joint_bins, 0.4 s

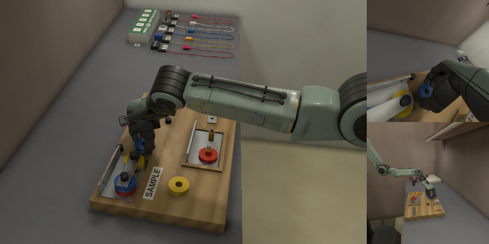R joints 14 21 69 -28 -65 51, 666 -226 56, 0 0 -100, 51 -86 0, 41, tips 20 25 149, 31 85 150, 8 86 150, -13 49 75. Torso joints 791. Base. Camera 543 410 633, 3 -78 -62, -100 -6 3

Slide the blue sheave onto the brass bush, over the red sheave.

129 118 170 134 100 112 56 128 129 127 128 127 127 128 127 127 128 129 126 128 128 128 128
